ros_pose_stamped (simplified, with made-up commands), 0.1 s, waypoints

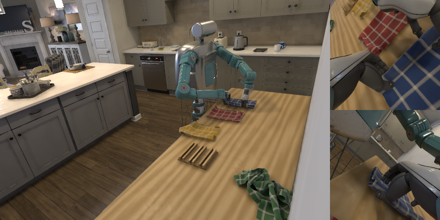R 324 -127 894, 0 42 -91, -1 91 42, 35, tips 15 22 124, 21 71 126, 4 71 125. L 473 -123 894, 0 39 -92, 0 92 39, 34, tips 15 -22 125, 21 -71 125, 4 -71 125. Base. Camera 883 -1659 1616, -56 71 -43, 81 57 -11
right_pose: {position: {x: 0.3236, y: -0.1269, z: 0.8944}, orientation: {x: 0.003, y: -0.976, z: -0.217, w: 0.001}}
right_gripper: {position: 0.0346}
right_thumb: {thumb_x: 0.0149, thumb_y: 0.0216, thumb_z: 0.1242}
right_index: {index_x: 0.0210, index_y: 0.0712, index_z: 0.1256}
right_middle: {middle_x: 0.0044, middle_y: 0.0713, middle_z: 0.1251}
left_pose: {position: {x: 0.4732, y: -0.1229, z: 0.8941}, orientation: {x: -0.001, y: 0.980, z: 0.199, w: 0.000}}
left_gripper: {position: 0.0345}
left_thumb: {thumb_x: 0.0150, thumb_y: -0.0219, thumb_z: 0.1246}
left_index: {index_x: 0.0214, index_y: -0.0713, index_z: 0.1249}
left_middle: {middle_x: 0.0039, middle_y: -0.0714, middle_z: 0.1255}
base: {forward: 0.0000, left: 0.0000, turn_left: 0.000}

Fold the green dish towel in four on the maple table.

right_pose: {position: {x: 0.3237, y: -0.1372, z: 0.9123}, orientation: {x: 0.003, y: -0.976, z: -0.218, w: 0.002}}
right_gripper: {position: 0.0347}
right_thumb: {thumb_x: 0.0149, thumb_y: 0.0226, thumb_z: 0.1242}
right_index: {index_x: 0.0211, index_y: 0.0718, index_z: 0.1256}
right_middle: {middle_x: 0.0044, middle_y: 0.0714, middle_z: 0.1251}
left_pose: {position: {x: 0.4738, y: -0.1319, z: 0.9109}, orientation: {x: -0.001, y: 0.980, z: 0.198, w: 0.002}}
left_thumb: {thumb_x: 0.0150, thumb_y: -0.0213, thumb_z: 0.1245}
left_index: {index_x: 0.0214, index_y: -0.0713, index_z: 0.1254}
left_middle: {middle_x: 0.0038, middle_y: -0.0708, middle_z: 0.1256}
base: {forward: -0.0001, left: -0.0007, turn_left: 0.000}
